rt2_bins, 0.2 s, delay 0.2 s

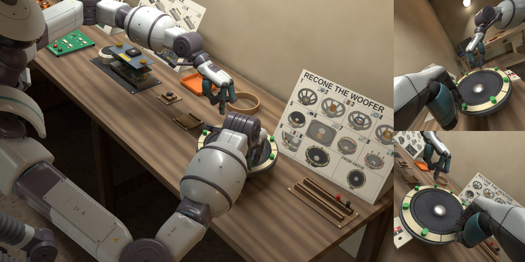R 766 -197 150, 6 4 -100, 76 65 7, 2, tips 21 47 153, 34 68 154, 9 72 154. L 768 63 167, 11 -33 -94, -57 75 -33, 0, tips 29 -54 100, 26 -59 153, 8 -55 93. Base. Camera 215 -1285 1172, 26 75 -60, 95 -30 3

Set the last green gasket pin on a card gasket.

0 128 128 124 128 128 128 255 128 128 128 128 128 128 128 128 128 128 128 128 128 128 128 255 128 128 128 128 128 128 128 128 128 128 128 128
